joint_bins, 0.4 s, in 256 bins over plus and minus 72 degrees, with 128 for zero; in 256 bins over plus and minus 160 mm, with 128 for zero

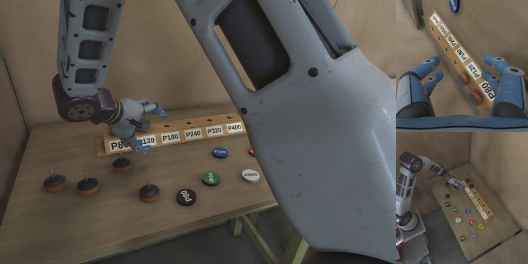R joints -28 37 113 -72 54 -37, 828 82 114, 44 -64 -63, -33 54 -78, 82, tips 18 -49 147, 18 49 147, -18 49 147, -18 -48 147. Torso joints 439. Camera 223 207 465, 79 -35 -50, -38 -92 6

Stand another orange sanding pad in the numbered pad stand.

116 131 136 133 144 74 166 128 128 128 128 128 128 128 128 128 128 128 128 128
